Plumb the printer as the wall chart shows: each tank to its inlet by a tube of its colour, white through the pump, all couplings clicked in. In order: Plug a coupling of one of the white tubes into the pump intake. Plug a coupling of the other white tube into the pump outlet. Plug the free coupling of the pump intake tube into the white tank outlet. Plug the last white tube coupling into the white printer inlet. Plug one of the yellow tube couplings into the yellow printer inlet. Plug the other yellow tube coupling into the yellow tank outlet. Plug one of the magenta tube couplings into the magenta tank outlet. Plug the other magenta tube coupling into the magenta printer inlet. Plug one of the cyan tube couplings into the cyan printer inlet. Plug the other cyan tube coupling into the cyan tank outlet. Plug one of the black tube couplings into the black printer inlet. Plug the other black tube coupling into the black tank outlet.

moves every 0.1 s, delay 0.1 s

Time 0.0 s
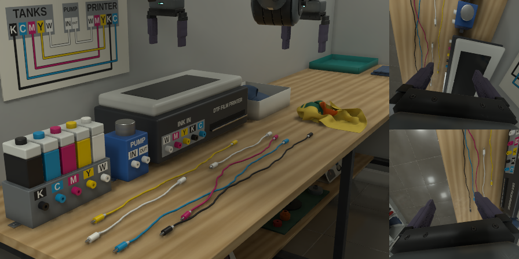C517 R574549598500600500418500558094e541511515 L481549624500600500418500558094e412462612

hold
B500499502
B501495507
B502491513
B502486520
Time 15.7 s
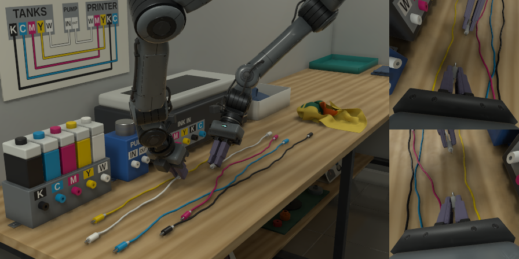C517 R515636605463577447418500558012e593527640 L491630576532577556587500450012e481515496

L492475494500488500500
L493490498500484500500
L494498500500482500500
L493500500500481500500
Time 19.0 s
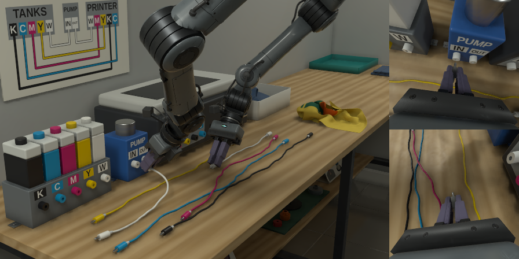C517 R515636605463577447418500558012e593527640 L466625576448576538558500581012e489527485

L495500504
L495499504
L494498505500500500500
L492497506
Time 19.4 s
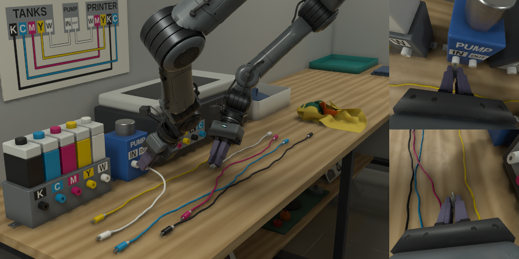C517 R515636605463577447418500558012e593527640 L465625577448577537558500581012e489527486

L490496507
L490496508
L488495509
L486494510
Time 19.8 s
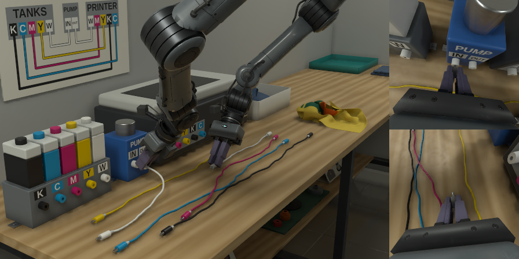C517 R515636605463577447418500558012e593527641 L464625578449578536558501581012e489526487

L485494511
L487494509
hold
L491495506
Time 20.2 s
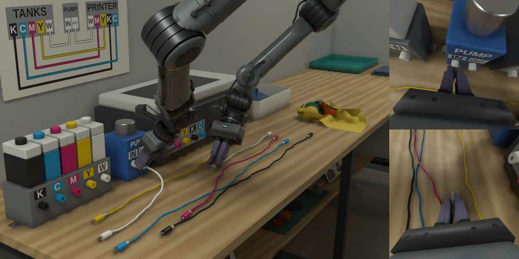C517 R515636604463576447418500558012e593527641 L463625578450579536559501581012e489526488

L495497503
L499499501
L502500499
hold
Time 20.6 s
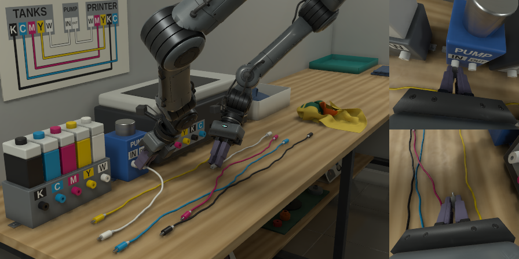C517 R515636605463577447418501558012e593527641 L463625578448577537558500581012e489527487

L502500499
hold
hold
R501492501 L501500500
R502482503 L500499500500500500530
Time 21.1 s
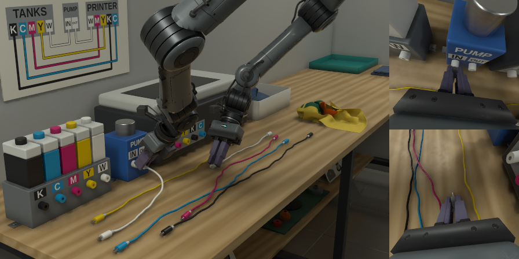C517 R515636605463577447418501558012e594527642 L463625578448577537558500581012e489527487

R502472506500502500500
R501466504500504500500 L500498500
R496474498500509500500 L502490499
R488487492500515500500 L504482495
